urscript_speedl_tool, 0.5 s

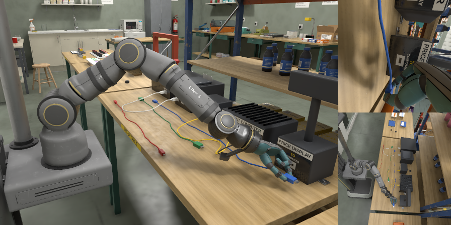R 313 404 603, 47 62 -63, 82 -3 58, 7, tips 13 24 104, 13 50 105, 6 37 57. Base. Camera 444, 0 35 94, 100 0 0

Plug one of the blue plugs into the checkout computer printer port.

speedl(in_tool([0.080, 0.024, -0.166, -0.73, 0.03, -0.58]), a=5)
rq_move(255)
set_thumb([0.002, 0.019, -0.007])
set_index([0.004, -0.019, -0.007])
set_middle([0.000, 0.002, -0.003])
set_base([0.000, 0.000, 0.000])
